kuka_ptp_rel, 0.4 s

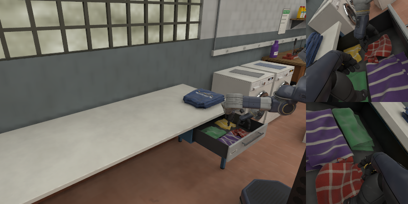R joints 50 66 -120 101 38 -34 39, 431 -81 691, -4 5 -100, 77 63 0, 57, tips 15 -2 124, 15 96 125, 6 44 75, -10 40 66, -21 39 60. L joints 52 94 -117 100 -58 29 132, 443 120 803, 2 -5 -100, -31 95 -6, 52, tips 15 -13 124, 21 -80 125, 4 -80 125, -13 -81 122, -28 -82 110. Torso joints 490. Base. Camera -324 1504 1611, 72 -57 -40, -62 -79 0

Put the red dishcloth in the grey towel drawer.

R: PTP_REL {A1 -0.02, A2 -10.35, A3 4.85, A4 3.79, A5 -15.81, A6 -16.96, A7 14.51}
R: GRIP(45.7)
R: SET_thumb({thumb_x 0.0, thumb_y 5.9, thumb_z 0.5})
R: SET_index({index_x 0.0, index_y -4.8, index_z -0.1})
R: SET_middle({middle_x 0.0, middle_y 0.0, middle_z -2.3})
R: SET_ring({ring_x -1.0, ring_y 0.0, ring_z -0.1})
R: SET_little({little_x 0.9, little_y -0.1, little_z 0.0})
L: PTP_REL {A1 -0.05, A2 -0.11, A3 -0.10, A4 -0.07, A5 -0.07, A6 -0.08, A7 -0.03}
L: GRIP(51.9)
SET_torso({t1 0.9})
